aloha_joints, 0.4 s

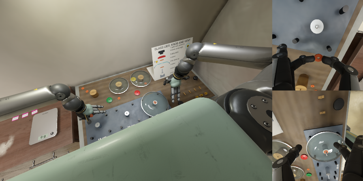R joints 91 85 -106 128 -74 -6 -44, 346 -380 158, 1 9 -100, -100 9 0, 90, tips 0 -54 145, 23 101 130, 0 53 147, -23 103 129. L joints 81 44 -107 119 -72 -18 83, 397 196 86, 1 0 -100, -16 99 0, 16, tips 0 20 129, 23 -88 141, 0 -14 130, -23 -86 142. Torso joints 820. Base. Camera 114 -27 733, 47 -20 -86, -38 -92 0
[1.414, 0.771, -1.874, 2.082, -1.260, -0.307, 1.441, 0.13, 0.000, 0.020, 0.129, 0.023, -0.088, 0.141, 0.000, -0.014, 0.130, -0.023, -0.086, 0.142, 1.594, 1.492, -1.857, 2.239, -1.295, -0.103, -0.760, 0.71, 0.000, -0.054, 0.145, 0.023, 0.101, 0.130, 0.000, 0.053, 0.147, -0.023, 0.103, 0.129, 0.820, 0.000, 0.000, 0.000]

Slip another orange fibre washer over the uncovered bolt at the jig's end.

[1.551, 0.708, -2.001, 2.319, -1.252, -0.311, 1.724, 0.01, 0.000, 0.014, 0.126, 0.023, -0.088, 0.141, 0.000, -0.007, 0.127, -0.023, -0.086, 0.141, 1.595, 1.491, -1.856, 2.240, -1.296, -0.102, -0.758, 0.71, 0.000, -0.054, 0.145, 0.023, 0.103, 0.129, 0.000, 0.053, 0.146, -0.023, 0.103, 0.128, 0.819, 0.000, 0.000, 0.000]
